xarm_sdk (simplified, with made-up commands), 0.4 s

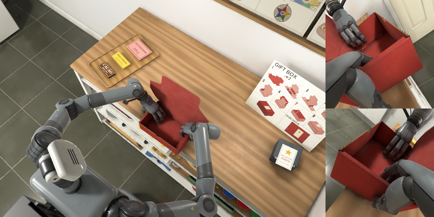R 583 -144 858, 0 0 -100, 7 100 0, 26, tips 17 33 124, 26 75 125, 6 75 125, -15 75 121. L 580 101 836, -1 -5 -100, -1 100 -5, 96, tips 17 11 123, 29 -104 124, 6 -105 124, -18 -104 121. Base. Camera 58 -406 2245, 37 30 -88, 59 -81 -3
right.set_servo_cartesian([582.9, -144.5, 857.6, -179.9, -0.2, 176.0])
right.set_gripper_position(228)
right.move_thumb(17.1, 32.8, 123.8)
right.move_index(26.1, 74.9, 124.5)
right.move_middle(5.6, 75.4, 124.6)
right.move_ring(-15.1, 75.0, 120.6)
left.set_servo_cartesian([579.9, 100.8, 835.7, -177.3, -0.8, -179.6])
left.set_gripper_position(850)
left.move_thumb(16.8, 10.8, 122.5)
left.move_index(28.9, -104.0, 124.1)
left.move_middle(5.6, -104.7, 124.2)
left.move_ring(-17.7, -104.2, 120.9)
base.move(0.0, 0.0, 0.0)

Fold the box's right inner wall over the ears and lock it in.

right.set_servo_cartesian([585.2, -144.7, 855.5, -179.9, -0.4, 175.9])
right.set_gripper_position(34)
right.move_thumb(21.0, 64.0, 109.4)
right.move_index(24.9, 54.8, 120.1)
right.move_middle(5.6, 64.7, 121.7)
right.move_ring(-15.0, 69.7, 120.2)
left.set_servo_cartesian([579.0, 103.3, 822.0, -180.0, -2.0, -179.5])
left.move_thumb(16.9, 10.1, 122.8)
left.move_index(29.3, -104.0, 123.9)
left.move_middle(5.6, -99.7, 126.4)
left.move_ring(-17.9, -105.0, 120.6)
